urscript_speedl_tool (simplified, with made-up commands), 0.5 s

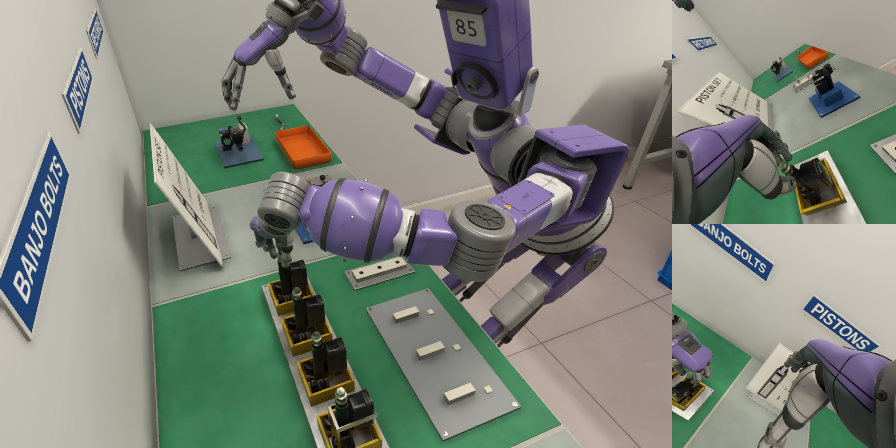R -159 309 844, 0 100 0, -94 0 -35, 96, tips 15 -12 123, 21 106 124, 4 106 125, -13 107 122. L -130 557 652, 1 100 1, 50 0 -87, 22, tips 15 -29 124, 24 -65 125, 7 -66 125, -10 -40 63. Base. Camera 1491, -2 59 80, 100 4 0

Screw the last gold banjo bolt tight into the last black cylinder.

right: speedl(in_tool([0.000, 0.000, 0.000, 0.00, 0.00, 0.00]), a=5)
right: rq_move(0)
right: set_thumb([0.000, 0.000, 0.000])
right: set_index([0.000, 0.000, 0.000])
right: set_middle([0.000, 0.000, 0.000])
right: set_ring([0.000, 0.000, 0.000])
left: speedl(in_tool([0.001, -0.002, -0.016, 0.00, 0.00, 0.00]), a=5)
left: rq_move(143)
left: set_thumb([0.000, 0.027, 0.001])
left: set_index([0.000, -0.025, 0.000])
left: set_middle([0.000, -0.026, 0.000])
left: set_ring([0.000, 0.000, 0.002])
set_base([0.000, 0.000, 0.000])
